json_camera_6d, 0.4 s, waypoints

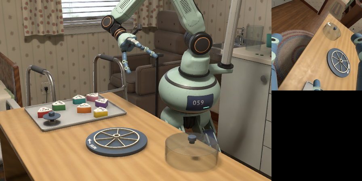R 22 -141 1498, 55 67 -51, -77 17 -61, 142, tips 0 -82 147, 71 41 147, -71 41 147. Base. Camera 556, 0 -96 -30
{"arm": {"position": [0.022, -0.141, 1.498], "rotation": [0.322, -0.726, -0.607, -0.772, 0.170, -0.613], "gripper": 0.142, "thumb": [0.000, -0.082, 0.147], "index": [0.071, 0.041, 0.147], "middle": [-0.071, 0.041, 0.147]}, "base": [0.000, 0.000, 0.000]}

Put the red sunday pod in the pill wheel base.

{"arm": {"position": [0.023, -0.142, 1.498], "rotation": [0.322, -0.727, -0.607, -0.772, 0.170, -0.613], "gripper": 0.142, "thumb": [0.000, -0.082, 0.147], "index": [0.071, 0.041, 0.147], "middle": [-0.071, 0.041, 0.147]}, "base": [0.023, -0.035, 0.174]}
